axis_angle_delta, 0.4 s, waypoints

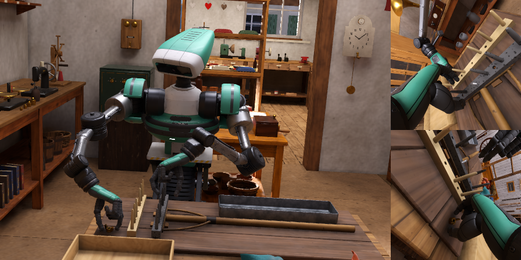R 675 -171 34, 39 11 -91, -21 98 3, 20, tips 14 23 125, 15 71 125, 6 44 74, -10 40 66, -21 39 60. L 569 -2 127, 40 -2 -91, -4 100 -4, 46, tips 15 -16 124, 24 -77 125, 6 -77 125, -10 -40 66, -22 -39 60. Base. Camera 2166 142 689, -98 -4 -21, -5 100 5

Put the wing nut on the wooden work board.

right position: 0.0 0.0 -0.1; gripper: 0.0; thumb: 0.1 1.1 -0.1; index: 0.0 -1.0 -0.1; middle: 0.0 0.0 0.0; ring: -0.1 0.0 0.0; little: 0.0 0.0 0.0
left position: 0.0 0.0 0.0; gripper: 4.6; thumb: 0.0 0.0 0.0; index: 0.0 -0.1 0.0; middle: 0.0 0.0 0.0; ring: 0.0 0.0 -0.1; little: 0.0 0.0 -0.1
base: 0.0 0.0 0.0
